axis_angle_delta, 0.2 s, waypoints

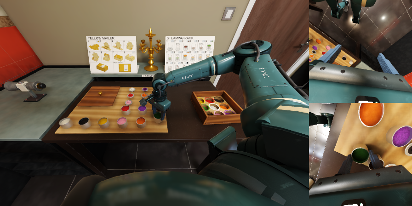R 421 -251 56, 0 0 -100, 97 24 0, 50. L 263 235 419, 0 0 -100, 0 100 0, 110. Base. Head -30 42. Camera 102 -42 487, 64 -37 -67, -50 -87 0

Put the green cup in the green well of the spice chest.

right position: -0.3 -0.9 3.3; gripper: 4.1
left position: 0.0 0.0 0.0
base: 0.0 0.0 0.0
head: 0.1 0.0
